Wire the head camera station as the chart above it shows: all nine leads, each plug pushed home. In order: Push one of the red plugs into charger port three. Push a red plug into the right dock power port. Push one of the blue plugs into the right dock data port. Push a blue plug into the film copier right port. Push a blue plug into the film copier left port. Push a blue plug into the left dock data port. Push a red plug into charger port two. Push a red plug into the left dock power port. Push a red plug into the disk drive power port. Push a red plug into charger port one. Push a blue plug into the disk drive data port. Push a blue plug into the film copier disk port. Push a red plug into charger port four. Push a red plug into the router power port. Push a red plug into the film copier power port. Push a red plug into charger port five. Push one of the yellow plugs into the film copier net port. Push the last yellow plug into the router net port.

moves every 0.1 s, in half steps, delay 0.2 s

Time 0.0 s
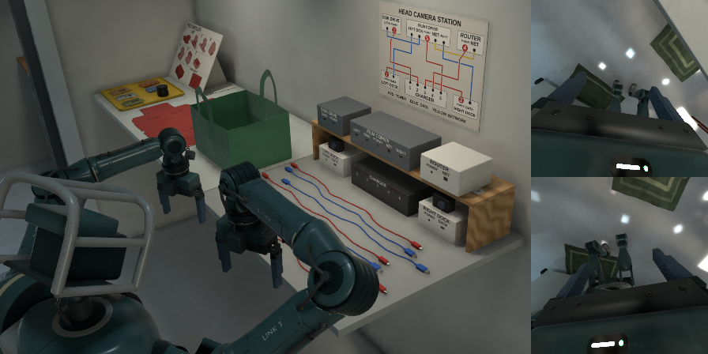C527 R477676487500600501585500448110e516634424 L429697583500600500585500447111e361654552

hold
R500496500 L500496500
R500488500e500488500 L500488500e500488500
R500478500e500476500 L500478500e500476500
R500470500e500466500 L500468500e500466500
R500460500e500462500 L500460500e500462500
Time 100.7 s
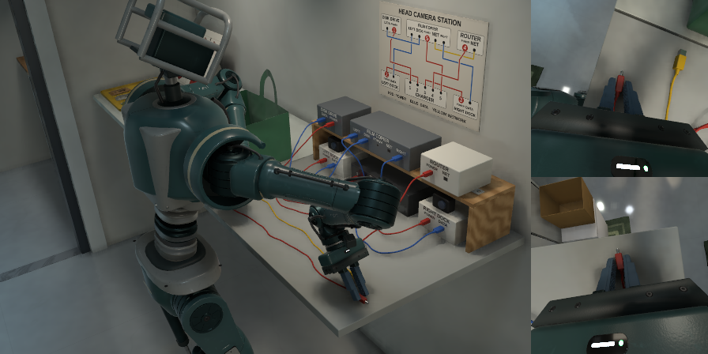C527 R538727527533582454418501443012e539642492 L449727651467582547582500558012e455643689

hold
hold
R502472503 L505482502
R503440510500498500500 L513460502500502500500
R506412515500490500500 L518442504500512500500
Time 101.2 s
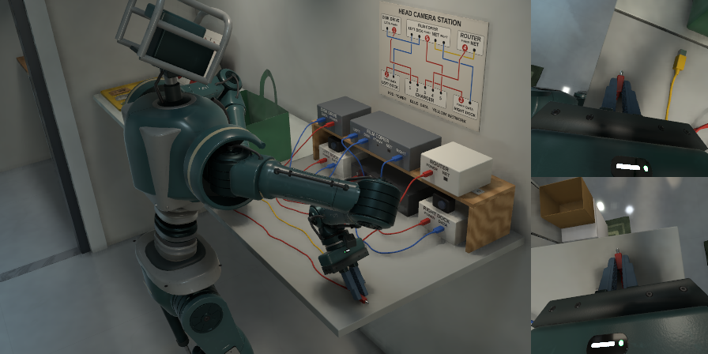C527 R538726527533582454418501443011e539642492 L449727651467582547582500558011e455643688

R511392519500482500500 L522428506500522500500
R519388535500474500500e493444492 L529424507500530500500
R528390551499468498500 L535424510501534502500
R521400566497468499500 L548426517501536502500
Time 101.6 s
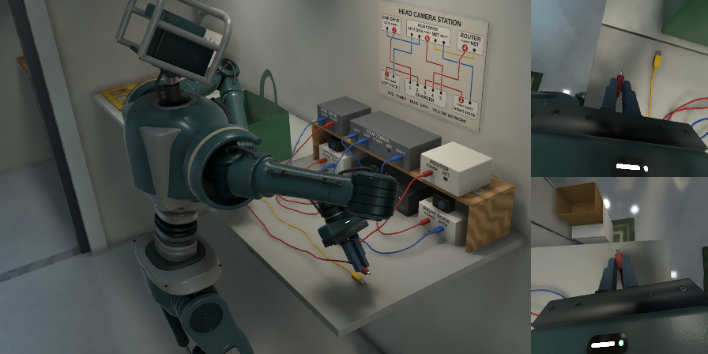C527 R540705532538583458425502434011e537635487 L454713652473582550588500547011e454634690

R508412576498468501500 L560426517500538500500
R503426588500466500500e517448564 L561430512500538500500
R501438596500466500500e513434577 L557434503500538500500
R504444603500466500500e506434581 L551442492500536500500
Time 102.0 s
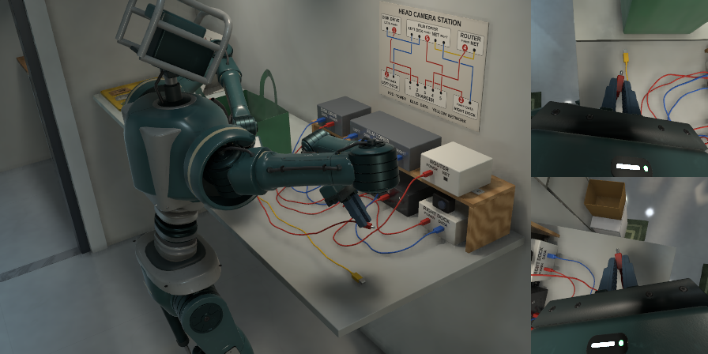C527 R543684547547582469443501418011e539623493 L465696655488582556598500521011e452620689

R507444608502466499500 L549448484500538500500
R509446607502468499500 L548454480500538500500
R512450608500466500500 L551456476499538498500
R517478609500466500500 L560460480499536498500e501470486
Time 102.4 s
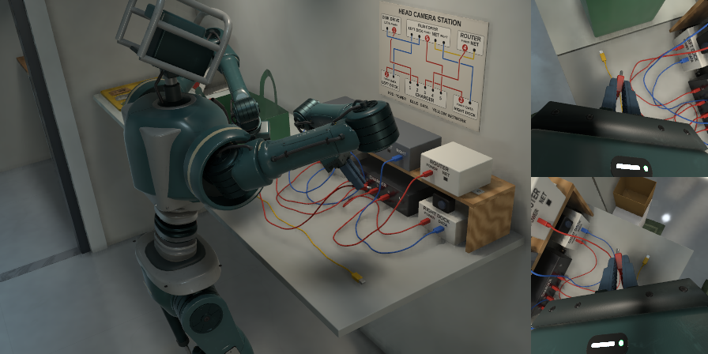C527 R544671570554582482467501406011e541610510 L476683653504582557600501492011e450610687

R521512603502466499500 L568462487502536499500
R525558573502466499500 L574460489500538500500
R526598543503466501500 L574460489500538500500
R527616524503466501500 L573460487499538498500
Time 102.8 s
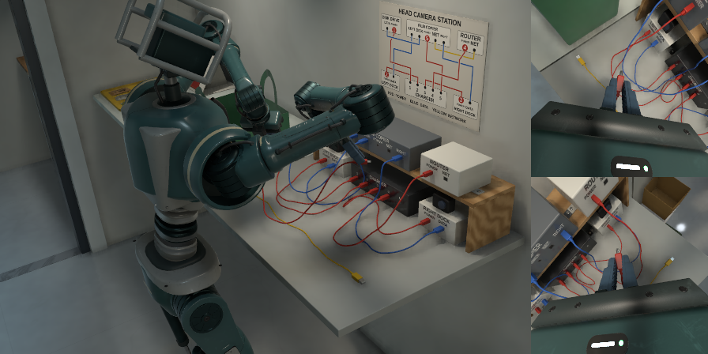C527 R548669593558582496492501400011e542607525 L490674649520582554593501464011e451604684

R528618517500466500500 L573464487499538498500
R530618520500466500500 L577470490500538500500
R536612528502466499500 L579480490500538500500
R548602542500466500500 L580498492501538497500
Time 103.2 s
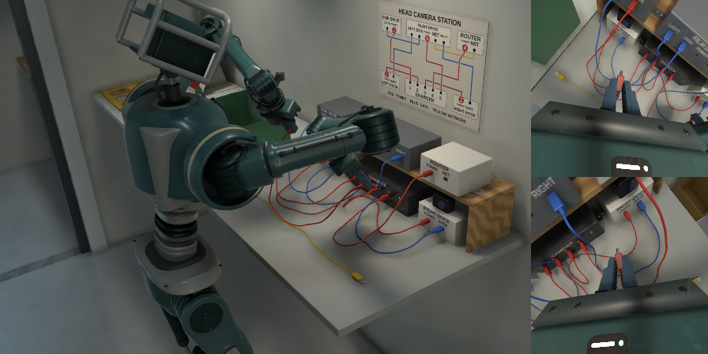C527 R554694599556582511517501402011e545620527 L507666646535582545579500439011e450602684

R553586555500466500500 L574516493501536497500
R539564558501472502500 L556528498500530500500
R522544552503478501500 L537530500500524500500
R510526535502486499500 L519524501499516498500
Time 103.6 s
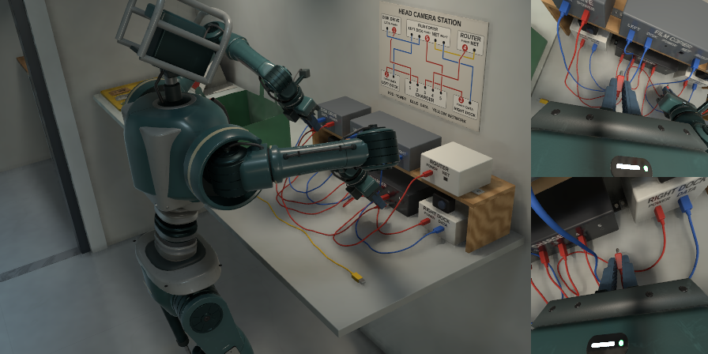C527 R563712608553582523539500408011e547632530 L522666644545582535561500421011e453605683

R504516520500492500500 L509514500499508498500
R500508509 L504508500500504500500
R499504503 L504504500
hold
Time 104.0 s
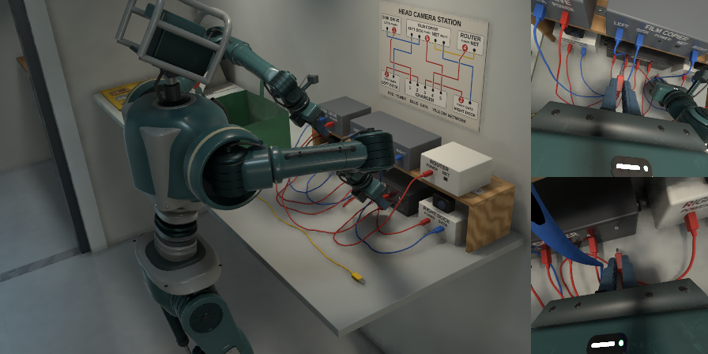C527 R566719617550582530550501413011e546636536 L528671644550582529550500414011e454609685

hold
R502500499
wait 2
R500500500
R509500500
R525500500
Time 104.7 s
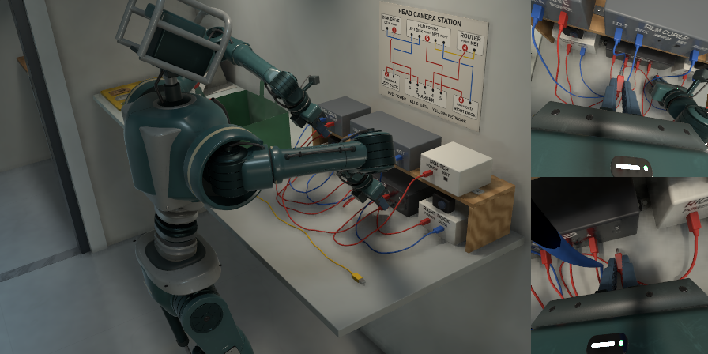C527 R567719617549582530550501413011e546637536 L528671644550582529550500413011e454609685

R531500503
R526500506
R517500509
R514500508
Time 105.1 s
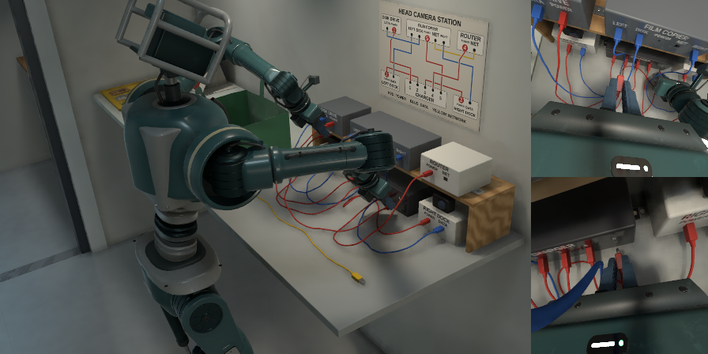C527 R572719618549582530550501413011e546637536 L528671644550582529550500413011e454609685

R514500508
R511500508
R516500507 L500500500
R519500510
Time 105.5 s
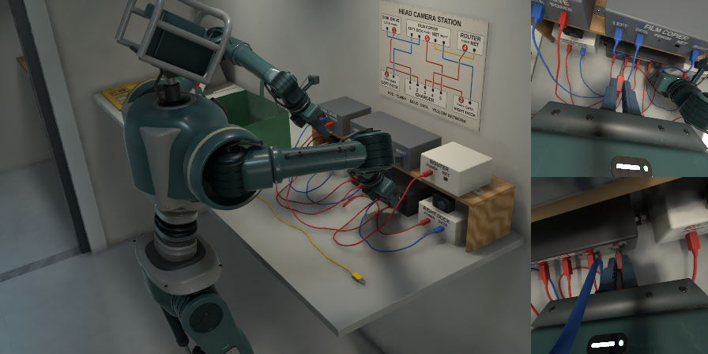C527 R574719620549582530550501413011e546637538 L528671644550582529550500413011e454609685

R522500511
R526500513
R522500511
R522500511
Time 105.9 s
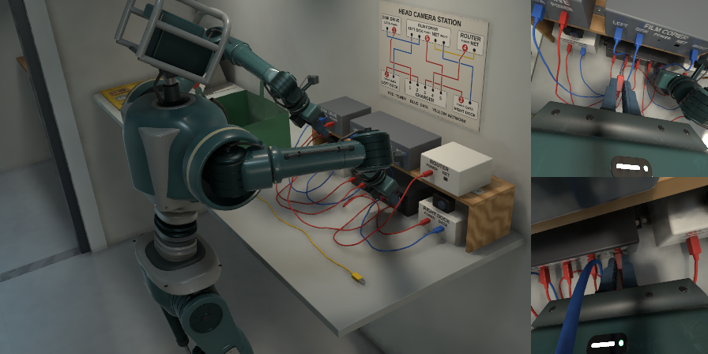C527 R576719620549582529550501413011e546637539 L527671643550582529550500413011e454609685

hold
hold
R513500507
R505500502
R502500499
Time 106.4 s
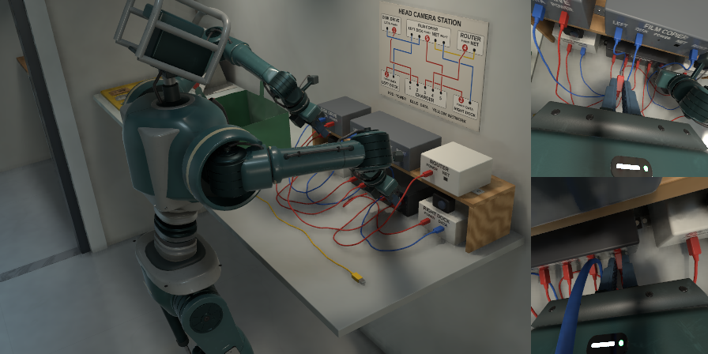C527 R576719620548583529550501413011e545638539 L527671643550582529550500413011e454609685

R499500498
R499500498
hold
hold
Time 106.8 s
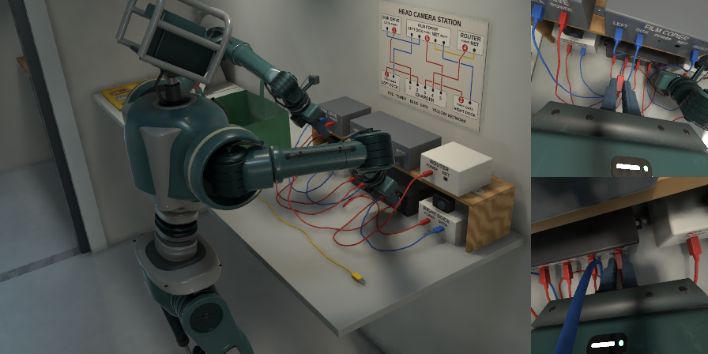C527 R576719620549582530550501413011e546638539 L528671644550582529550500413011e454609685

R499500498498500501513
hold
hold
hold
R500500500
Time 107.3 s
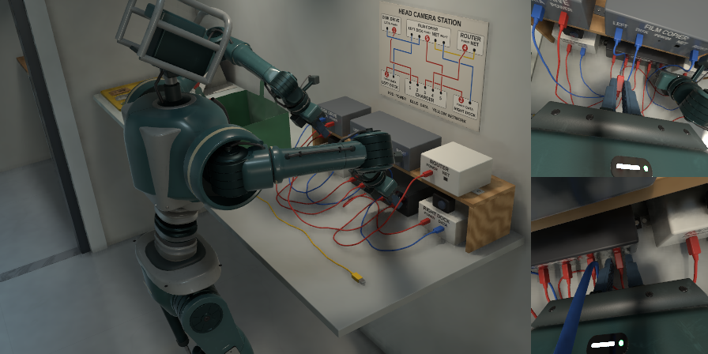C527 R576719620549582529550501413024e546637538 L528671644550582529550500413011e454609685

R490492494
R478480485
R465474469
R455474452
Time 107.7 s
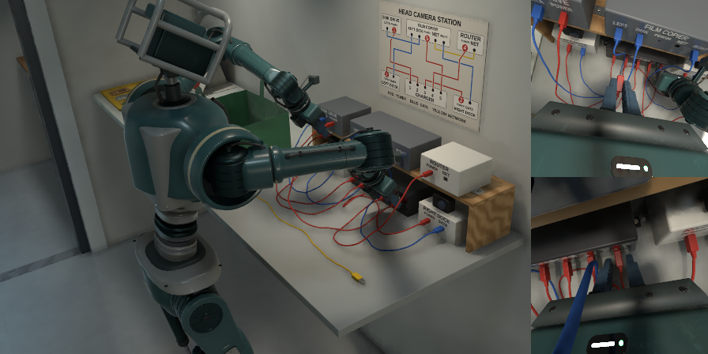C527 R575719620549582529550501413024e546637538 L528671644550582529550500413011e454609685

R452472442
R453466439
R453458444500510500500
R452450451500524500500e497468479
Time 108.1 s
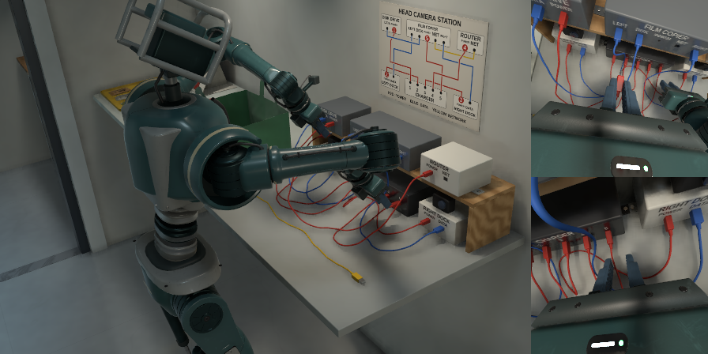C527 R564711608549582530550501413024e547632528 L528671644550582529550500413011e454609685

R452442455500536500500
R455442456498544501500
R455446452498548501500 L510504490
R455454447498548501500 L526508477
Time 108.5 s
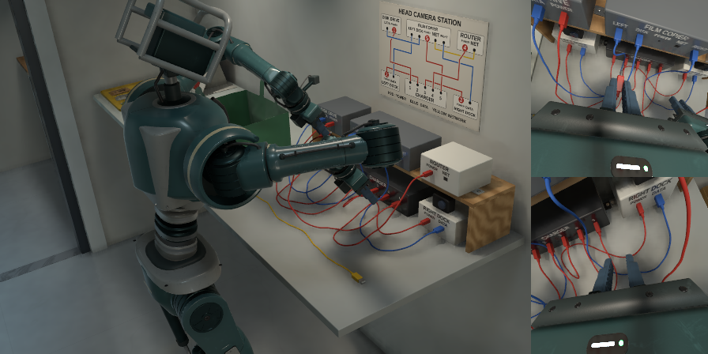C527 R554700597554582519532502405024e546626521 L528671644550582529550500413011e454609685

R458466436500550500500 L545514461e548502462
R464486426499550498500 L562518452
R471506420498550501500e500504491 L574524457
R478522419498550501500 L581530469
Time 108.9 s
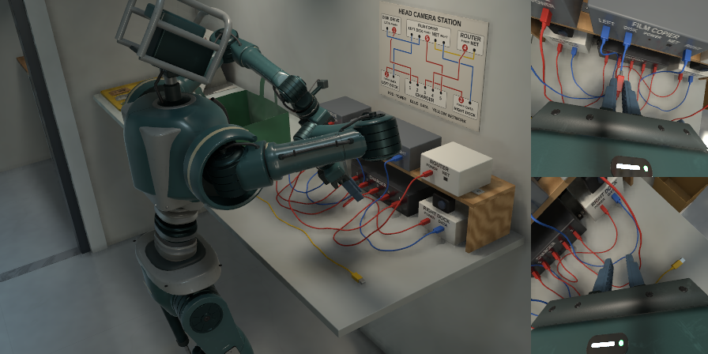C527 R544691585557582499495502400024e546622522 L535674637549582529550500413011e460610680

R482534418498550501500 L574532489
R486540421498548501500 L556528506
R487544423499548498500 L537520514
R488550429499548498500 L522512511502502499500
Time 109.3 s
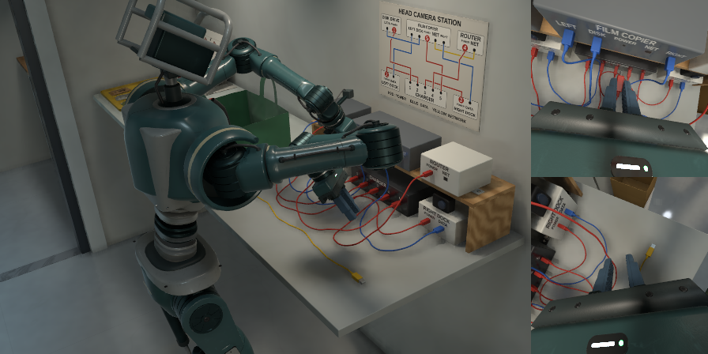C527 R539696567552582478459501409024e546625519 L551680632549582529550500414011e473615669

R492548445500542500500 L510506506
R497542463500532500500 L505502504
R498528480498518501500
R499510494 L501500502
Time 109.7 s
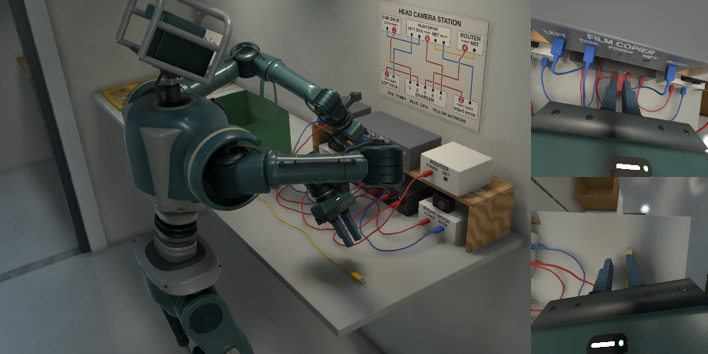C527 R537707553542582462431502428024e546633512 L556683634550582529549501413011e475618667

R500502500500502500500
hold
hold
L503500510
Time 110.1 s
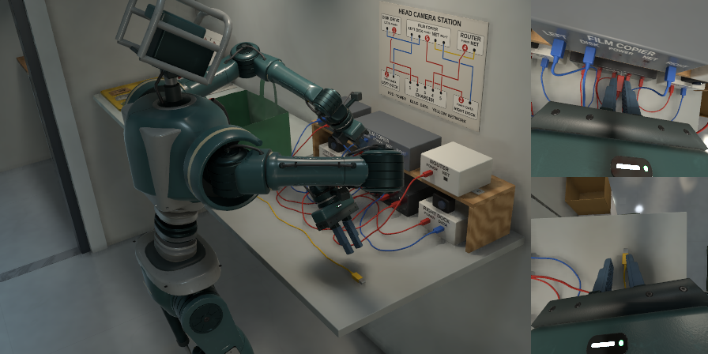C527 R537710551540582459427501432024e546635512 L556683634550582529549501413011e475618667

L510500522
L516500525
L517500518
L515500510
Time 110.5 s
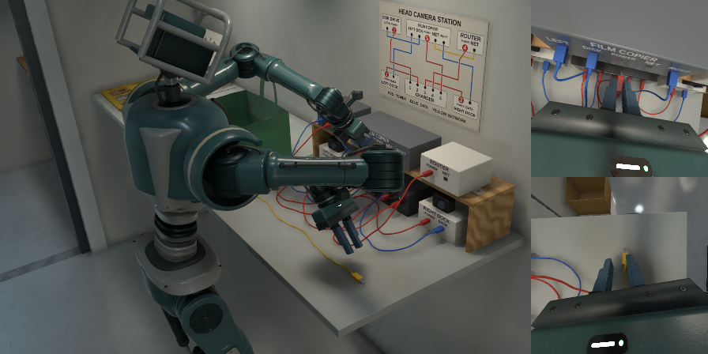C527 R537709551540582459427501432024e546635512 L558683637550582529549501413011e474619668

L516500507
L514500508
L513500507
L515500510499498498500
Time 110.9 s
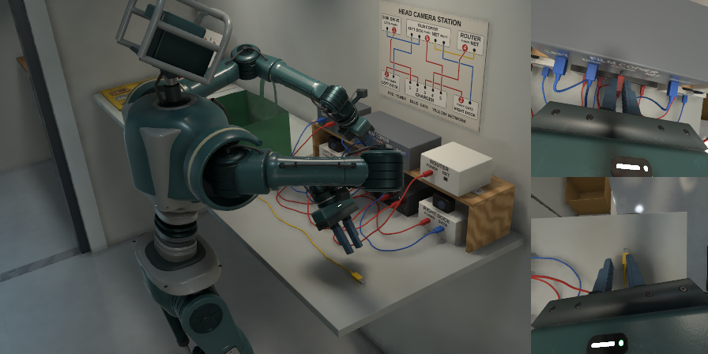C527 R537709551540582459427501432024e546635512 L561683639550582529549501413011e475620667

L518500513
L519500514
L523500517
L519500514
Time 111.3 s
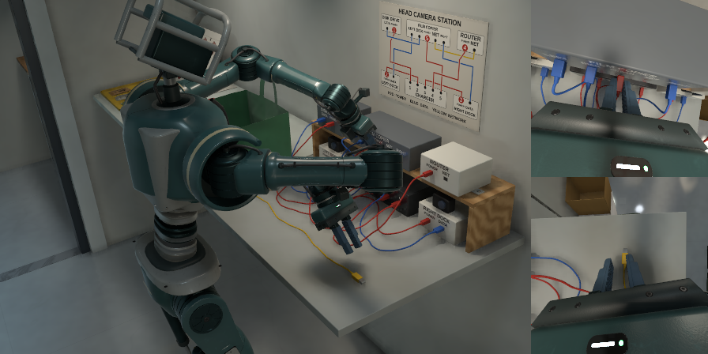C527 R537709551540582459427501432024e546635512 L563682640549583528550500413011e476621667

hold
L519502514503500496500
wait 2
L515502510
L506502506
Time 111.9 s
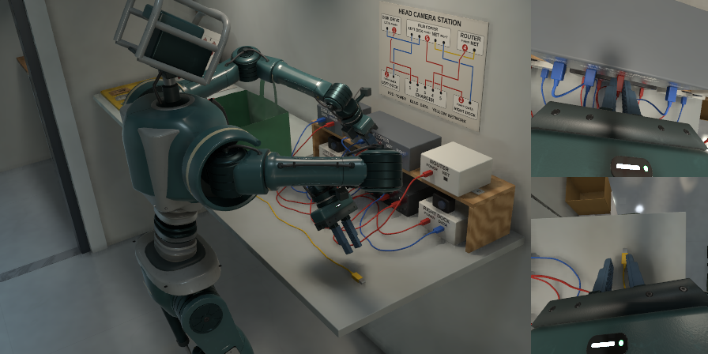C527 R537709551540582459427502432024e546635512 L563682640548583528549500413011e476621666

L499500503
L497500499
L497500499
hold
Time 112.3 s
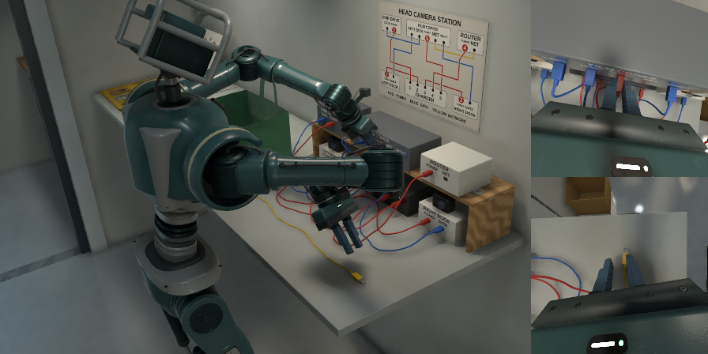C527 R537710551540582459427501432024e546635512 L563683640549582528549500413011e476620667

hold
L497500499500500500513
hold
hold
hold
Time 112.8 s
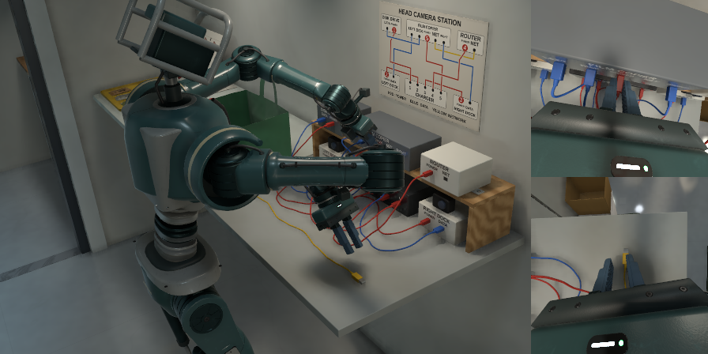C527 R537709551540582459427501432024e546635512 L563683640550582528549500413011e475620667

L495496498
R501500497 L478482489
R499500494 L456468479500496500500
R500500491500502500500 L425468468500486500500
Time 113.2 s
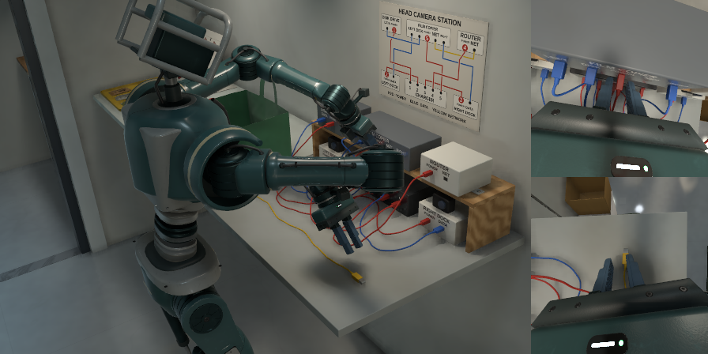C527 R537709551540582459427501432024e546635512 L562682640550582528549500413024e475620667

R500502491500504500500 L400478464498474501500
R500506491500506500500 L389490468499464503500
R500510491500506500500 L386502476501458502500e497472490
R501510493500506500500 L387514490501456502500
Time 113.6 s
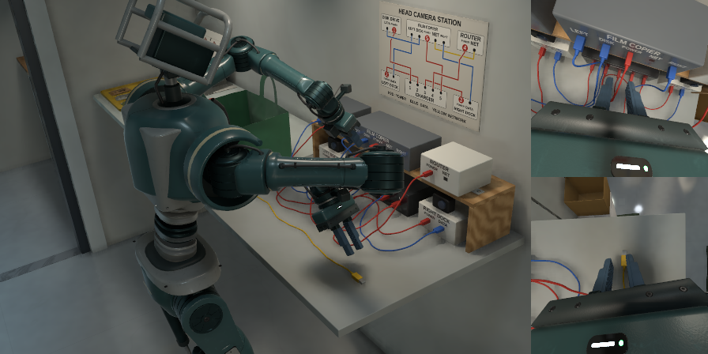C527 R537710550539582458426501433024e546635510 L546676634547582533558499419024e471613670

R500510496500506500500 L383524508501456502500
R501512497500506500500 L390534533498456501500
R502512499500506500500 L398540552498454501500
R500510500500506500500 L406542561501456502500
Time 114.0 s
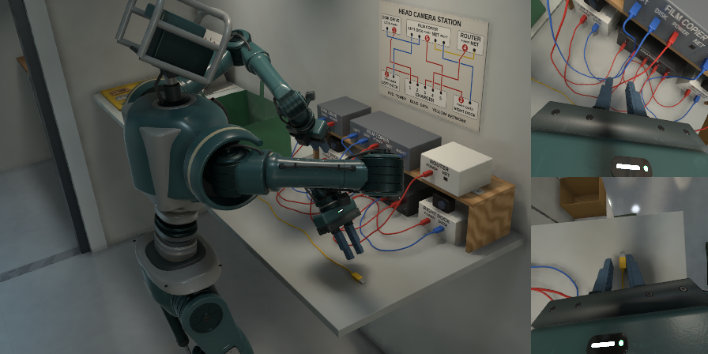C527 R537712548537582457423501436024e545636510 L525678631536582545578500438024e470609670

R499512498500506500500 L407544568501456502500
R499512498500506500500 L412544567499456503500
R502510499500506500500 L410546568499456503500e454522544
R503510501500506500500 L410546568501456502500
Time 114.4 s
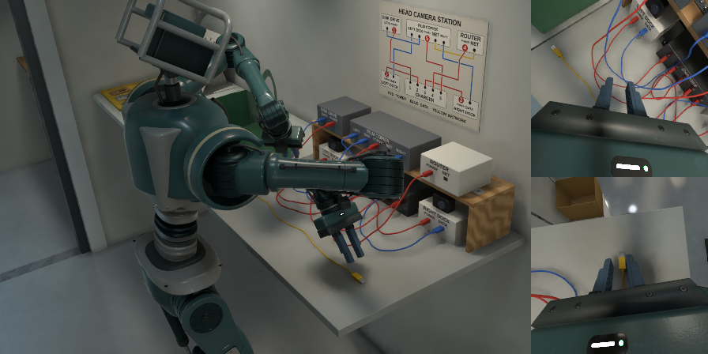C527 R537714548535582455420501440024e546638510 L503686643520582554594499467024e463613679

R500512500500506500500 L412544567500456500500
R500512500500506500500 L412546567500456500500
R500510500500506500500 L417550564501458502500
R500510500500506500500 L427562561501458502500
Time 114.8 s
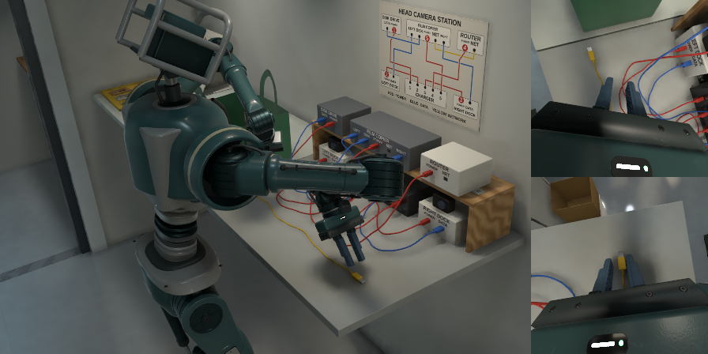C527 R538717548533582453417501444024e546640511 L481697661498582557600500504024e451619690

R503510501500506500500 L439572555500458500500
R503510501500506500500 L460568538500466500500
R500508500 L478558526501476502500
R500504500500502500500 L493538513500486500500e491532505
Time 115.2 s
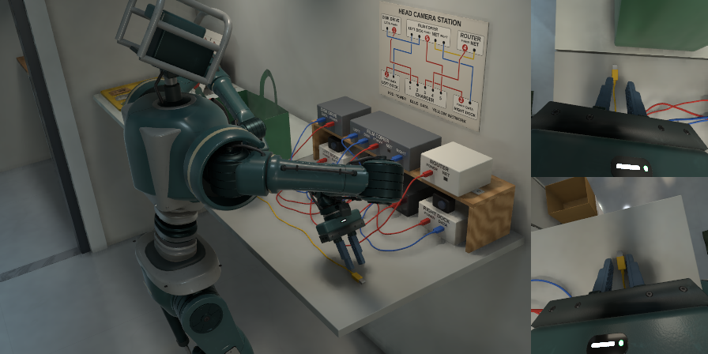C527 R538719548530582451414501448024e546641511 L464711674479582553593500536024e436628698

R500502500 L498522505500492500500e491524505
L497512504500496500500e498512501
L500504500500498500500e498504501
hold
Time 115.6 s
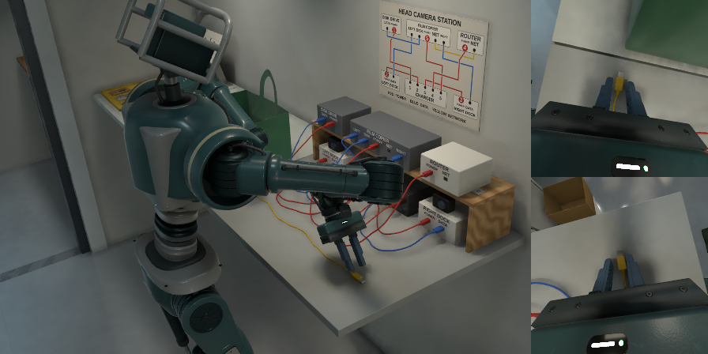C527 R538720548529582451413501450024e546642512 L461720678472582550588500548024e434635699

hold
R500502500 L501502502
R500506500503502501500 L502506503
R500512500 L503512505
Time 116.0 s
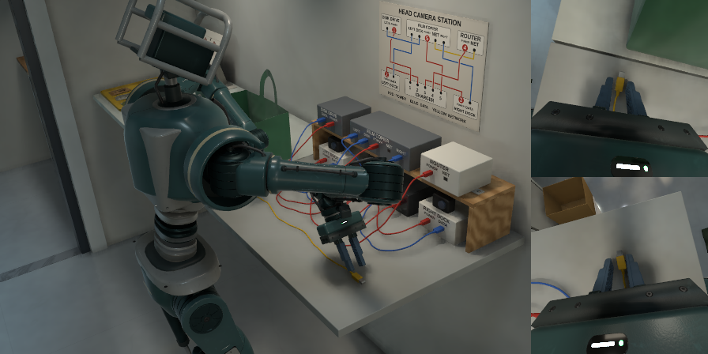C527 R538720548529582451413501450024e546642512 L461721678471582550587500550024e434636699

R501520502500502500500 L503520505502500499500
R500524500 L501524502
R500522500 L500522500
R500518500e499504507 L500518500e498520501
